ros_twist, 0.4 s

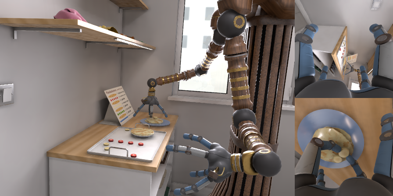R 570 -509 48, -1 1 -100, 28 -96 -1, 29, tips 0 -24 162, 134 0 167, 0 24 163, -135 0 166. L 239 560 143, 92 -31 -25, 39 62 68, 195, tips 0 110 179, 110 0 179, 0 -110 179, -110 0 179. Base. Camera 213 1417 512, 20 -97 -16, -98 -21 5

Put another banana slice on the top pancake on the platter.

right_twist: {linear: {x: 0.002, y: 0.000, z: -0.026}, angular: {x: 0.00, y: 0.00, z: 0.00}}
right_gripper: {position: 0.027}
right_thumb: {thumb_x: 0.000, thumb_y: 0.000, thumb_z: 0.000}
right_index: {index_x: 0.000, index_y: 0.000, index_z: 0.000}
right_middle: {middle_x: 0.000, middle_y: 0.000, middle_z: 0.000}
right_ring: {ring_x: 0.000, ring_y: 0.000, ring_z: 0.000}
left_twist: {linear: {x: 0.000, y: 0.000, z: 0.000}, angular: {x: 0.00, y: 0.00, z: 0.00}}
left_gripper: {position: 0.195}
left_thumb: {thumb_x: 0.000, thumb_y: 0.000, thumb_z: 0.000}
left_index: {index_x: 0.000, index_y: 0.000, index_z: 0.000}
left_middle: {middle_x: 0.000, middle_y: 0.000, middle_z: 0.000}
left_ring: {ring_x: 0.000, ring_y: 0.000, ring_z: 0.000}
cmd_vel: {linear: {x: 0.000, y: 0.000}, angular: {z: 0.000}}
